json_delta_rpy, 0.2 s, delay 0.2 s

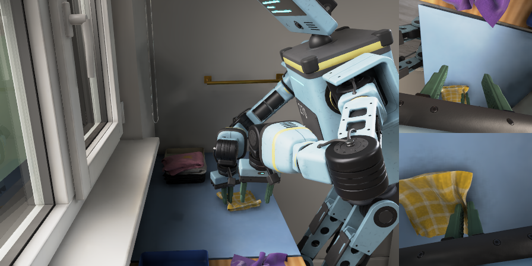R 370 -22 777, -1 -15 -99, 94 33 -6, 8. L 305 227 912, 8 -23 -97, 100 3 7, 61. Base. Camera 442 1195 1416, 2 -95 -30, -100 -1 -3

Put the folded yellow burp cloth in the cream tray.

{"right": {"position": {"x": 0.5, "y": 0.3, "z": 5.3}, "rotation": {"roll": 0.9, "pitch": -2.4, "yaw": 0.0}, "grip": 0.06}}
